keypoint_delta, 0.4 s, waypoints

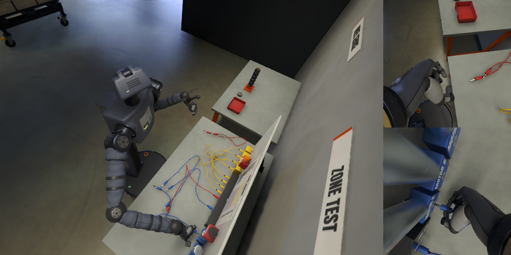R 157 1258 103, 76 53 36, -29 79 -55, 3, tips 19 34 106, 18 58 108, 7 45 63, -10 43 56, -22 42 51. L 162 1173 947, 30 79 -53, -34 -43 -83, 14, tips 17 -27 107, 17 -67 108, 6 -44 74, -10 -40 66, -21 -39 59. Base. Camera 1311, 9 82 57, 99 -11 0

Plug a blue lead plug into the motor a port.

R516498491501502496504495501t501516492i504483488m500500500r500500500l501499501 L500500500502502504499498497t500500499i500500501m500500500r500500500l500500499 B500500500
